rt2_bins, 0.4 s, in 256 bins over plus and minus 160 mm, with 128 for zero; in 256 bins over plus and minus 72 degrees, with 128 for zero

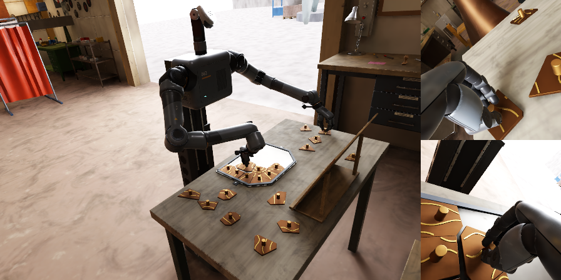R 329 -28 36, -7 5 -100, -83 55 9, 4, tips 16 35 123, 24 55 124, 6 56 125, -14 43 56. L 473 565 28, 8 -1 -100, -100 1 -8, 11, tips 17 -32 124, 25 -60 125, 6 -60 125, -13 -40 66. Base. Camera 1073 -907 802, -66 58 -47, 70 71 -10

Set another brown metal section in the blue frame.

0 132 123 126 128 128 128 255 128 128 128 128 128 128 128 128 128 128 128 128 128 128 126 128 128 128 255 129 127 127 128 130 127 128 130 127 128 128 128 128 128 128
